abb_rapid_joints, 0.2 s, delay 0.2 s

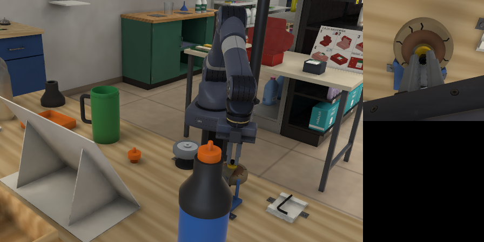R joints -17 54 55 0 72 -167, 621 172 914, 0 0 -100, -8 100 0, 11. Torso joints 478. Base. Camera 1564 264 1438, -88 -24 -40, -28 96 5
MoveAbsJ [-17.1,53.8,54.6,-0.1,71.5,-167.2], vmax, fine, tool0;
g_MoveTo 11.5;
Set_torso [478.4];
Set_base [0.0,0.0,0.0];

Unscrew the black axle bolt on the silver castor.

MoveAbsJ [-17.1,54.0,54.4,-0.1,71.8,-128.5], vmax, fine, tool0;
g_MoveTo 26.5;
Set_base [-0.1,-0.2,0.0];
